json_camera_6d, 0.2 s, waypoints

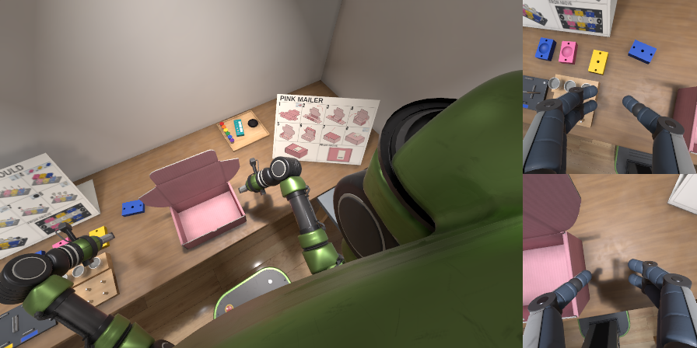R -29 48 879, -17 17 97, 92 -34 22, 51, tips 0 -35 145, 12 33 147, -12 34 146. L -508 218 691, -36 17 92, 80 -45 40, 35, tips 0 27 146, 12 -25 147, -12 -25 147. Base. Camera 914, 0 -50 -87
{"right": {"position": [-0.029, 0.048, 0.879], "rotation": [-0.364, -0.926, 0.104, 0.916, -0.336, 0.219], "gripper": 0.051, "thumb": [0.000, -0.035, 0.145], "index": [0.012, 0.033, 0.147], "middle": [-0.012, 0.034, 0.146]}, "left": {"position": [-0.508, 0.218, 0.691], "rotation": [-0.476, -0.879, -0.029, 0.802, -0.447, 0.397], "gripper": 0.035, "thumb": [0.000, 0.027, 0.146], "index": [0.012, -0.025, 0.147], "middle": [-0.012, -0.025, 0.147]}, "base": [0.000, 0.000, 0.000]}

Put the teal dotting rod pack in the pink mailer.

{"right": {"position": [0.005, -0.004, 0.909], "rotation": [-0.347, -0.923, 0.163, 0.927, -0.312, 0.209], "gripper": 0.051, "thumb": [0.000, -0.035, 0.145], "index": [0.012, 0.034, 0.147], "middle": [-0.012, 0.034, 0.146]}, "left": {"position": [-0.509, 0.217, 0.693], "rotation": [-0.476, -0.879, -0.026, 0.802, -0.446, 0.398], "gripper": 0.035, "thumb": [0.000, 0.028, 0.145], "index": [0.012, -0.025, 0.147], "middle": [-0.012, -0.025, 0.147]}, "base": [0.000, 0.000, 0.000]}
